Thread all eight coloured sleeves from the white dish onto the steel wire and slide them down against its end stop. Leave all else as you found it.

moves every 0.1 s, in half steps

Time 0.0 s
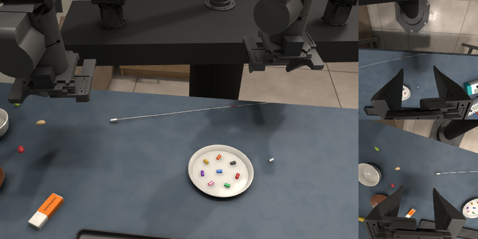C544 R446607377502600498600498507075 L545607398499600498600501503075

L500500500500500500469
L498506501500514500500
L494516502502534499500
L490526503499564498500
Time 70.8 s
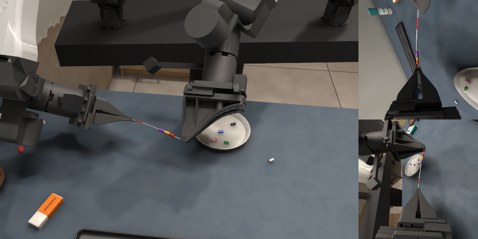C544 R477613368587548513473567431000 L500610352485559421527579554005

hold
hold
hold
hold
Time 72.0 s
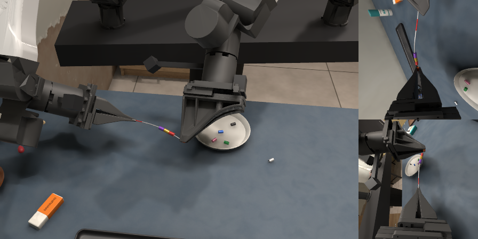C544 R477613368587548513473567431000 L500610352484560421527579555005

L507478492493494501500
L508478491493494501500
hold
hold
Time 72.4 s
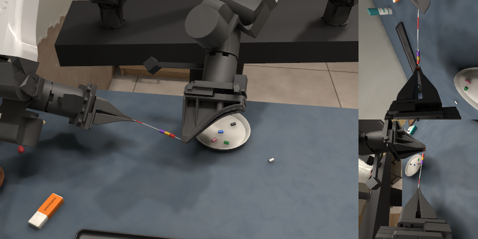C544 R477613368587548513473567431000 L501610351486559421527579555005

hold
hold
hold
L499480496496498501500
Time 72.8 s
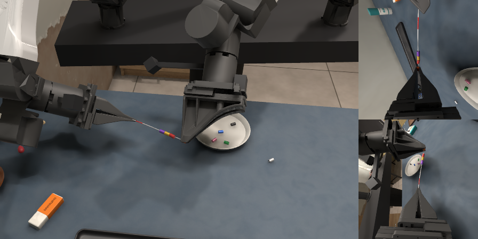C544 R477613368587548513473567431000 L501610351486559421527579555005

L496480498497500502500
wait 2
L493480501498502504500
L490482503499504506500
L487482506501506507500
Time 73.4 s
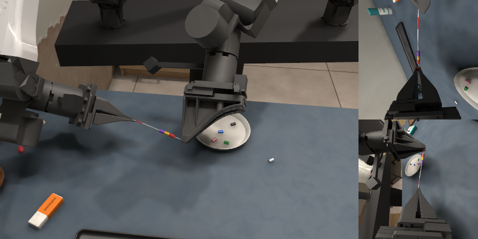C544 R477613368587548513473567431000 L501610352486559421527579554005

L482482507502508509500
L478482510502510509500
L476484512503512510500
hold
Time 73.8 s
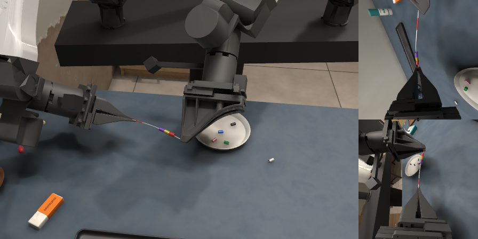C544 R477613368587548513473567431000 L500610352485560421527579555005

hold
L480482511
hold
hold
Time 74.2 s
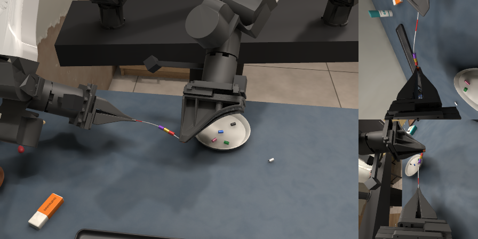C544 R477613368587548513473567431000 L500610352483560422527579555005

hold
hold
hold
hold
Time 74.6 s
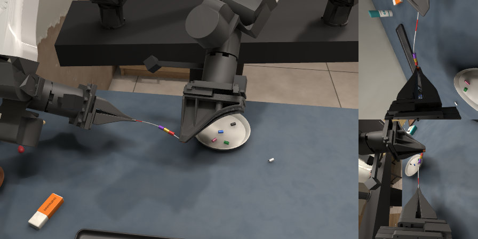C544 R477613368587548513473567431000 L500610352483560422527579555005

hold
hold
hold
hold
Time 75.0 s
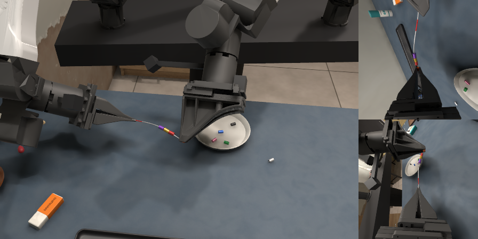C544 R477613368587548513473567431000 L500610352483560422527579555005

L490482503499504506500
L496480498497500502500
L503478495494496499500
L508478491492492499500
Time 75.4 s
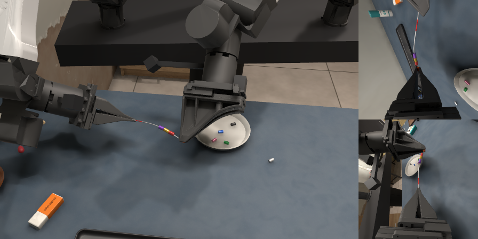C544 R477613368587548513473567431000 L500610352484560422527579555005

L510476490
L507478492
hold
hold
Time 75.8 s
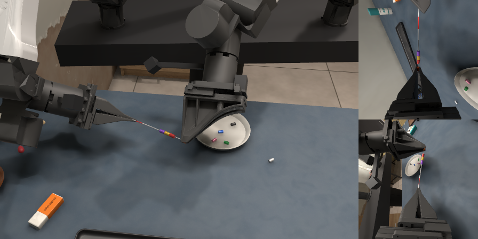C544 R477613368587548513473567431000 L501610351486559421527579555005

hold
hold
L499478496496498501500
L496480498497500502500
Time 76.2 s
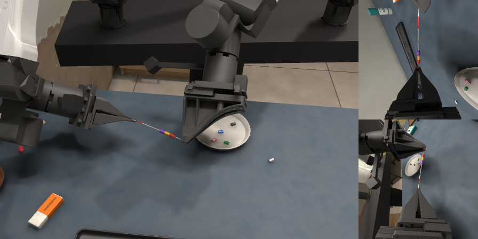C544 R477613368587548513473567431000 L501610351486559421527579555005

hold
hold
hold
hold
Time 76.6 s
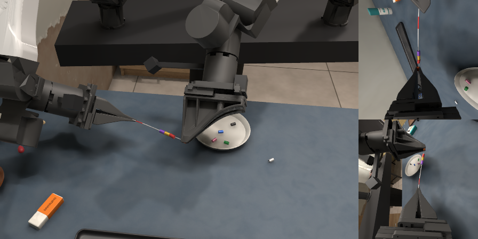C544 R477613368587548513473567431000 L501610351486559421527579555005

hold
hold
hold
hold
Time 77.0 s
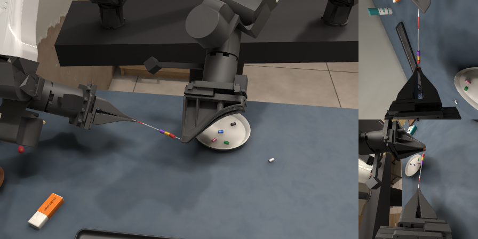C544 R477613368587548513473567431000 L501610351486559421527579555005

hold
hold
hold
hold
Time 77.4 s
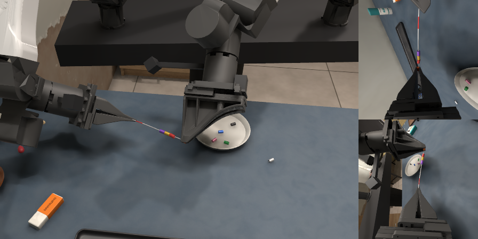C544 R477613368587548513473567431000 L501610351486559421527579555005

L518490503502510490500
L533498509508524478500
L537498521510546458500
L537496537514568440500
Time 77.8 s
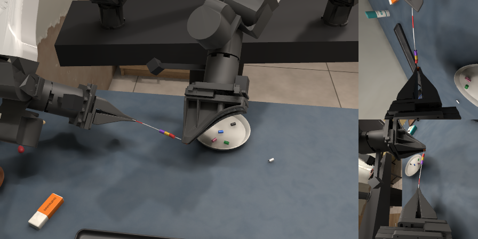C544 R477613368587548513473567431000 L503611351485561422534577554005

L533498558517586428500
L525500580519600421500
L515496596519612421500
L518496606520618423500
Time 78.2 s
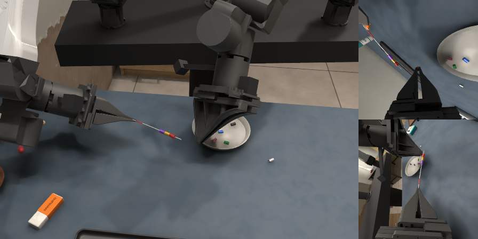C544 R477613368587548513473567431000 L507616358482573434574554540005

L527496611522624426500
L533494615525626429500
L537492611526626436500
L541492603526622443500
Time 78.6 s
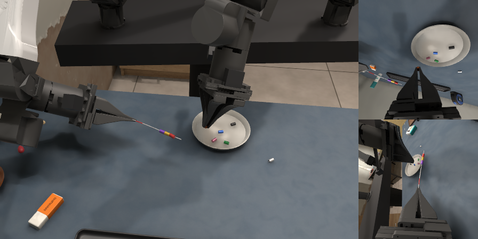C544 R477613368587548513473567431000 L511618370479585452597523498005

L545500595527614450500
L546510586527604458500
L540540573527586466500
L532570559523566474500
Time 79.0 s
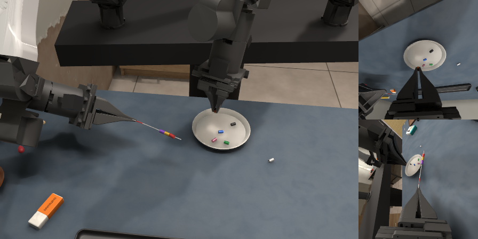C544 R477613368587548513473567431000 L517618380480593469590505456005

L519582543
L513588533
L510580528
L502566519
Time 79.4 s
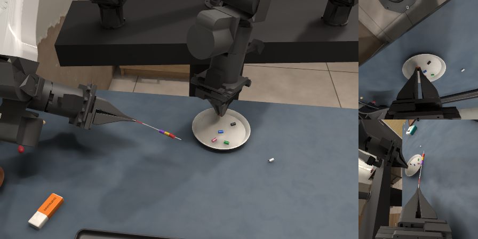C544 R477613368587548513473567431000 L520626384483596478582501443005

L493546511504510502500
L489534506
hold
hold
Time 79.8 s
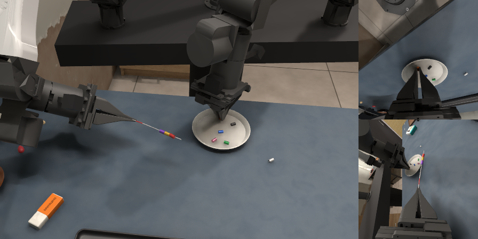C544 R477613368587548513473567431000 L520628384483596478581501442005

hold
hold
L496528511504506499510
L496528511504506499509
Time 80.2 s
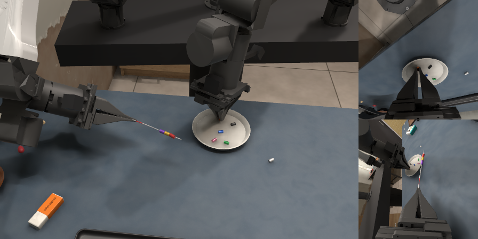C544 R477613368587548513473567431000 L520628384482596478581502442009

hold
hold
hold
hold
L496522511
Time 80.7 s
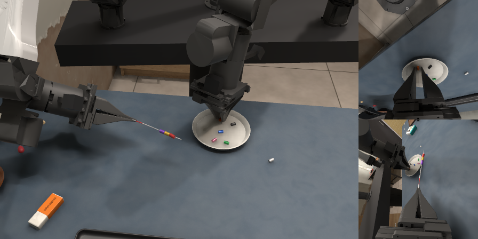C544 R477613368587548513473567431000 L520628384482596478581502442014

L495490509503506500500
L492452506501504502500
L490406503497498505500
L488360497490488510510
L483320488481476518500
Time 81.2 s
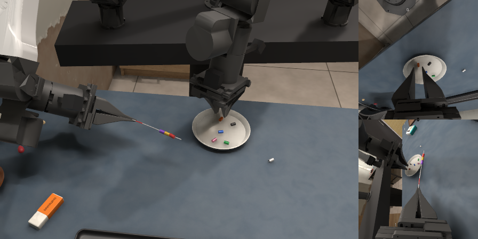C544 R477613368587548513473567431000 L520623384483596478582502443024

L483288483472462522500
L485276481468452528500
L490280488468446531500
L499292496472440535500
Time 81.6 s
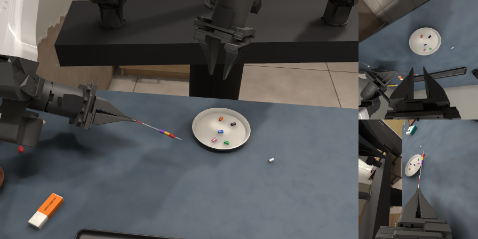C544 R477613368587548513473567431000 L516594381474588461590508457024

L500306500476434540500
L476322483477420557500
L443350464476408573500
L411440446484400577500
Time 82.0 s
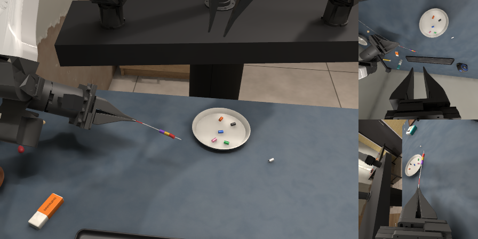C544 R477613368587548513473567431000 L513573379471578444596526486024

L384536432493398575500
L373598422499402572500
L378652421506410565500
L391676428509420559500
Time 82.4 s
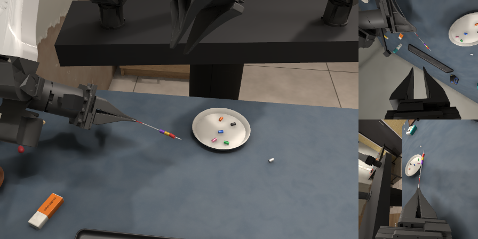C544 R477613368587548513473567431000 L496583372473569433582553522024

L407662438505426557500
L421630446499432560500
L432606447494436563500
L452596449493440562500
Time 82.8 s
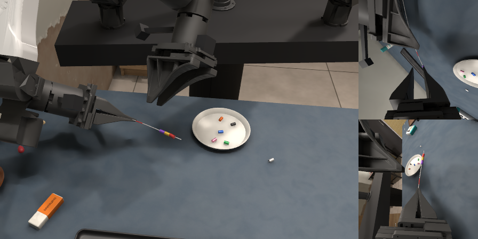C544 R477613368587548513473567431000 L486604367478567429559567545024

L476588450493446559500
L503542446493460549500
L525486444491478540500
L539452443
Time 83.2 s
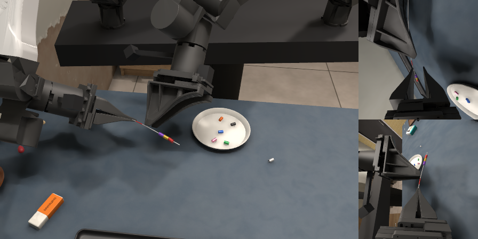C544 R477613368587548513473567431000 L486613362478563425539576553024

L548438441489494524500
L547432450
L534428463
L517434476
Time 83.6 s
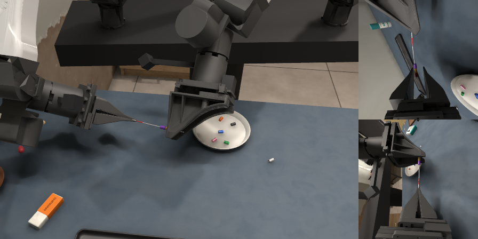C544 R477613368587548513473567431000 L496611355479561424532578554024

L509444485
L502456493492508509500
hold
L497474500495506504500
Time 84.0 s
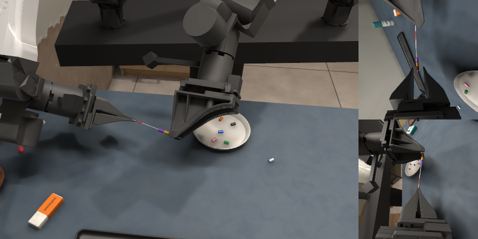C544 R477613368587548513473567431000 L497610354478560423532579553024

L497484500496504501500
L497486500
L497486500497502500500
hold
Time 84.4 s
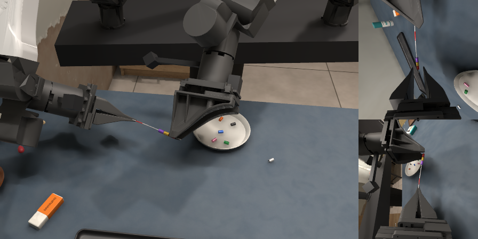C544 R477613368587548513473567431000 L497610354478560423532579553024

hold
hold
hold
hold
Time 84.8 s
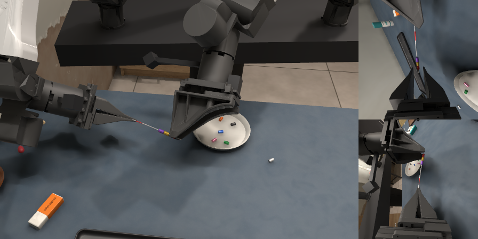C544 R477613368587548513473567431000 L497610354478560423532579553024

hold
hold
hold
hold
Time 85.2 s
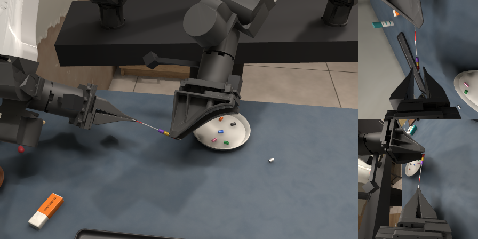C544 R477613368587548513473567431000 L497610354478560423532579553024

hold
hold
hold
hold
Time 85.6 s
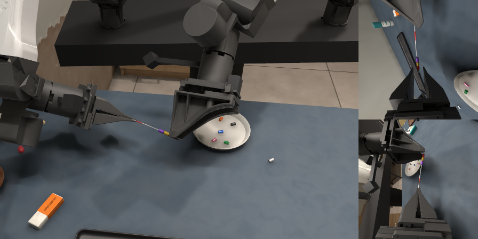C544 R477613368587548513473567431000 L497610354478560423532579553024

hold
hold
hold
hold
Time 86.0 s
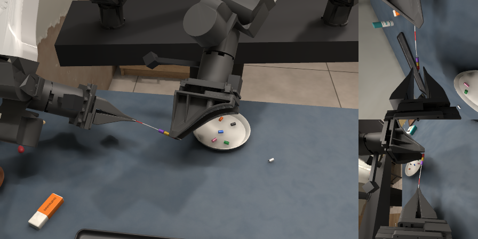C544 R477613368587548513473567431000 L497610354478560423532579553024

hold
hold
hold
hold
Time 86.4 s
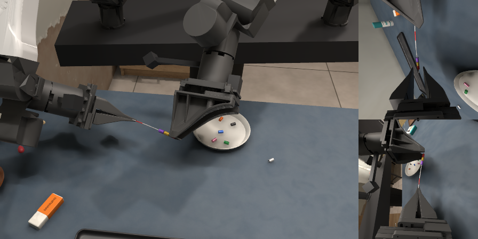C544 R477613368587548513473567431000 L497610354478560423532579553024

hold
hold
hold
hold
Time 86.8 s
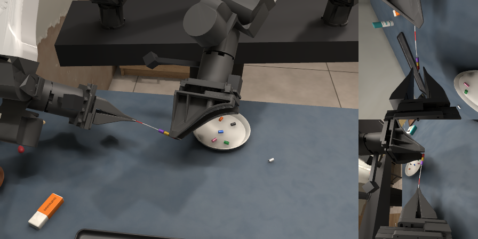C544 R477613368587548513473567431000 L497610354478560423532579553024

hold
hold
hold
hold
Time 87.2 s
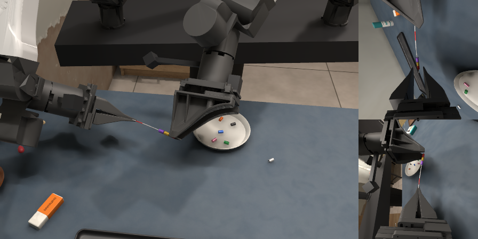C544 R477613368587548513473567431000 L497610354478560423532579553024

hold
hold
hold
hold
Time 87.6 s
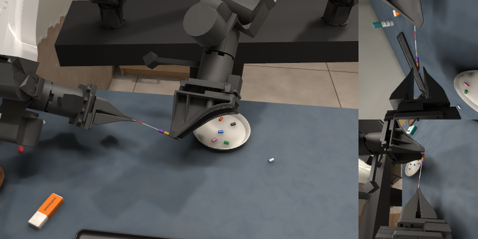C544 R477613368587548513473567431000 L497610354478560423532579553024

hold
hold
hold
hold
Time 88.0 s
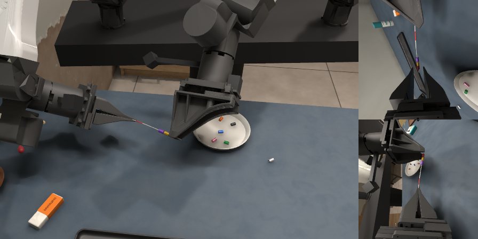C544 R477613368587548513473567431000 L497610354478560423532579553024

hold
hold
hold
hold
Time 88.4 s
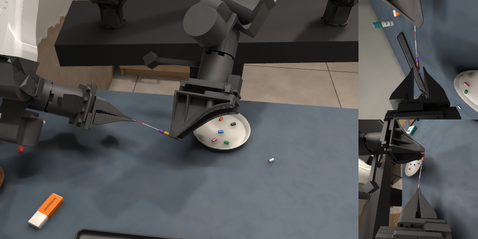C544 R477613368587548513473567431000 L497610354478560423532579553024

hold
hold
hold
hold
